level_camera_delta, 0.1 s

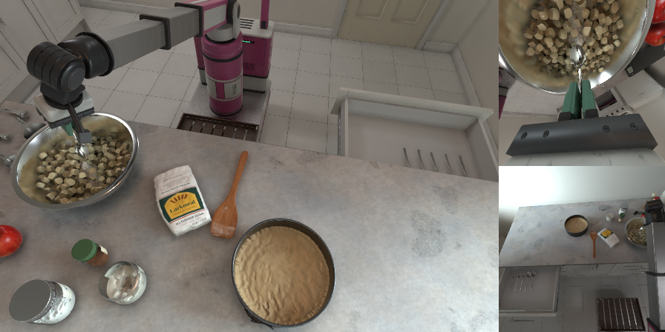R -420 502 432, -37 93 3, -63 -23 -74, 7. Camera 857, 2 84 54, 100 -2 0

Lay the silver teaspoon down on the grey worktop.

R524488510475512478494
